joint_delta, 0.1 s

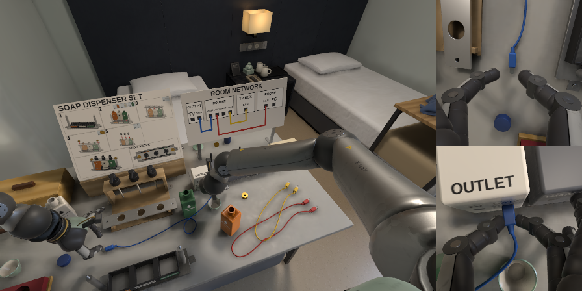R joints 71 32 -103 89 -44 -45 -132, 639 -159 832, 56 -6 -83, -8 -100 2, 9, tips 0 -13 144, 23 78 145, 0 13 146, -23 78 145. L joints 56 55 -71 97 -67 -12 124, 524 251 863, 12 -26 -96, -99 -1 -13, 22, tips 0 21 145, 23 -102 129, 0 -19 146, -23 -102 129. Torso joints 808. Base. Camera 135 -26 1541, 69 -24 -68, -33 -95 0

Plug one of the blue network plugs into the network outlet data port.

R500501500501500500500505t500496500i500501500m500503500r500500500 L500500500500500500500501t500500500i500500500m500500500r500500500
